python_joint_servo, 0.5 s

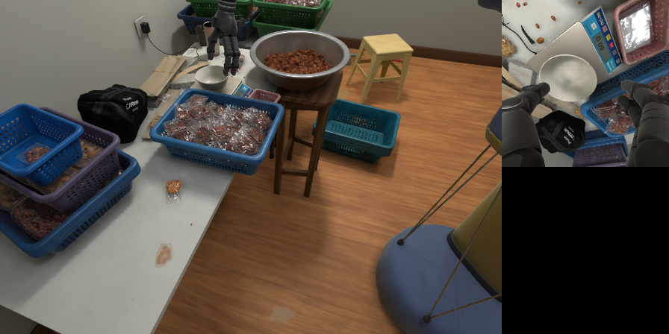R joints 115 75 -116 76 -74 13 -14, 755 -802 177, 25 11 -96, -27 96 4, 125, tips 0 -75 177, 15 73 178, -15 72 178. Torso joints 589. Camera 938 213 726, -18 -64 -74, -95 30 -3
arm.servo_j([1.999, 1.313, -2.032, 1.319, -1.289, 0.222, -0.243])
arm.gripper.move(0.125)
arm.move_thumb(0.000, -0.075, 0.177)
arm.move_index(0.015, 0.073, 0.178)
arm.move_middle(-0.015, 0.072, 0.178)
torso.move(0.589)

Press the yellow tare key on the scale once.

arm.servo_j([2.052, 1.443, -2.036, 1.542, -1.362, 0.318, -0.185])
arm.gripper.move(0.113)
arm.move_thumb(0.000, -0.070, 0.178)
arm.move_index(0.015, 0.061, 0.178)
arm.move_middle(-0.015, 0.061, 0.178)
torso.move(0.587)
